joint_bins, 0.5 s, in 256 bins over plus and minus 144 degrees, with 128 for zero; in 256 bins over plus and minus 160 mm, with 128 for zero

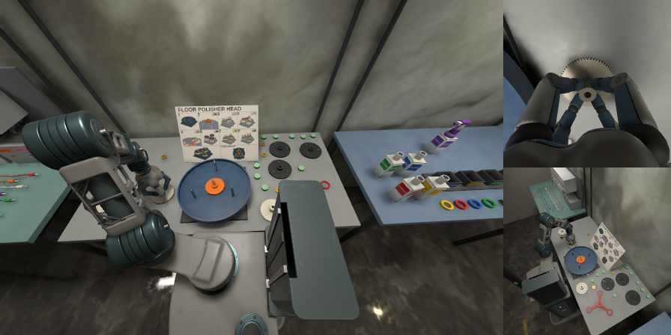R joints 13 49 23 122 0 34 -15, 379 -324 38, 0 0 -100, 69 -73 0, 23, tips 0 -21 157, 22 0 157, 0 22 157, -21 0 157. Torso joints 578. Base. Head -90 52. Camera -60 88 743, 0 -62 -79, -100 0 0

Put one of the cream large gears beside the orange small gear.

129 129 117 128 128 139 127 14 128 129 128 126 128 127 129 126 127 130 128 127 128 128 128 128 128 128
